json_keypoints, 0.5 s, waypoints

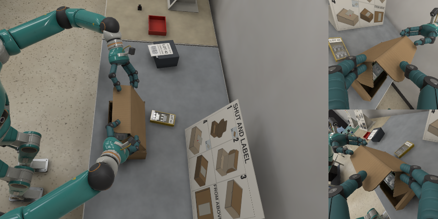R 648 -136 216, 25 83 -50, 69 -51 -51, 66, tips 0 -42 146, 12 41 147, -12 42 147. L 642 61 213, 30 -81 -50, -66 -56 51, 66, tips 0 42 145, 12 -41 146, -12 -42 147. Base. Camera 658 -545 1045, 13 52 -85, 99 -3 13
{"right": {"points": [618.0, -235.1, 275.8, 618.0, -113.6, 237.3, 677.5, -157.7, 193.9], "thumb": [0.0, -41.6, 145.6], "index": [11.5, 41.1, 146.9], "middle": [-11.5, 41.6, 146.8]}, "left": {"points": [605.8, 159.1, 272.9, 614.0, 37.6, 235.3, 670.3, 85.3, 191.4], "thumb": [0.0, 41.7, 145.3], "index": [11.5, -40.8, 146.3], "middle": [-11.5, -41.5, 146.9]}, "base": [0.0, 0.0, 0.000]}

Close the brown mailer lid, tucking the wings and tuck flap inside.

{"right": {"points": [591.5, -240.0, 245.6, 616.5, -115.9, 234.0, 665.8, -159.0, 181.9], "thumb": [0.0, -41.8, 145.6], "index": [11.5, 41.3, 146.9], "middle": [-11.5, 37.4, 147.1]}, "left": {"points": [578.6, 163.7, 242.7, 612.2, 41.5, 231.4, 658.9, 88.3, 179.2], "thumb": [0.0, 41.9, 145.3], "index": [11.5, -40.8, 146.2], "middle": [-11.5, -37.6, 147.1]}, "base": [0.1, 0.0, 0.000]}
